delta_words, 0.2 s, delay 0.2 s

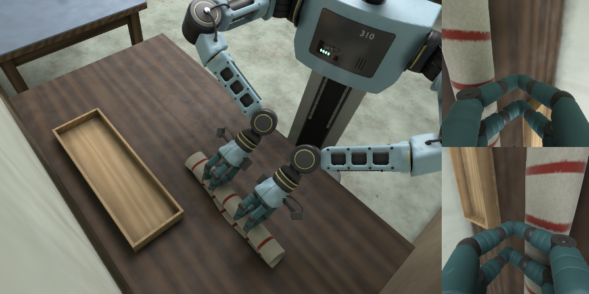R 12 763 437, -60 68 -42, 56 73 39, 0, tips 19 -5 130, 19 4 129, -19 -2 126, -19 -9 133. L 98 746 313, -60 68 -42, -56 -73 -39, 0, tips 19 6 131, 19 -3 129, -19 0 127, -19 7 132. Base. Camera 818, 4 81 59, 100 -5 0

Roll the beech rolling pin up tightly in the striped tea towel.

R left 38 up 7 near 27 tipaway 0t500526482i500466472m500470476r500545464 L left 9 down 18 near 7 tipaway 0t500486493i500515490m500513492r500477486 B500500500
